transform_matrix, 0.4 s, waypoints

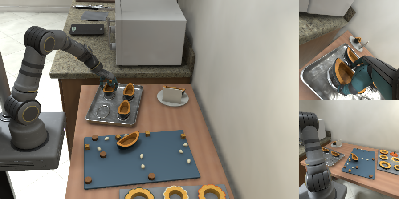R 373 314 902, 0 0 -100, 98 -18 0, 33, tips 13 9 105, 13 71 105, 6 38 53. Base. Camera 412 -975 1746, 10 81 -58, 99 -9 5
matrix: 0.182 0.983 0.003 0.373 0.983 -0.182 0.001 0.314 0.002 0.002 -1.000 0.902; gripper: 0.033; thumb: 0.013 0.009 0.105; index: 0.013 0.071 0.105; middle: 0.006 0.038 0.053
base: 0.000 0.000 0.000

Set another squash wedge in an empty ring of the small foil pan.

matrix: 0.180 0.984 0.003 0.373 0.984 -0.180 -0.001 0.314 0.000 0.004 -1.000 0.898; gripper: 0.018; thumb: 0.014 0.019 0.104; index: 0.014 0.061 0.105
